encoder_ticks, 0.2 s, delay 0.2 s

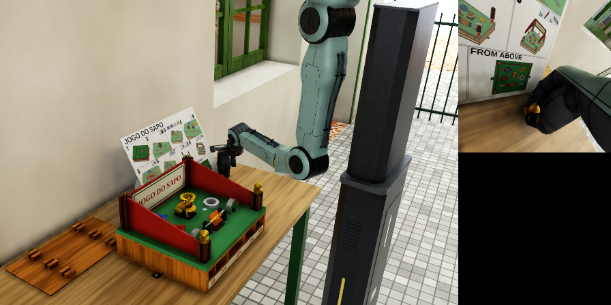R joints 20 -5 96 -16 -56 27, 507 -184 25, 0 0 -100, 74 -67 0, 13, tips 20 40 148, 31 72 150, 8 73 150, -14 49 72. Torso joints 779. Base. Camera -382 1115 857, 51 -75 -42, -82 -57 4
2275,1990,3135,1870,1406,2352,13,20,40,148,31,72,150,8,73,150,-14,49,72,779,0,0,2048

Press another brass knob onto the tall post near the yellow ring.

2276,1988,3179,1881,1367,2332,0,21,53,144,29,65,148,7,66,147,-14,50,69,780,0,0,2048
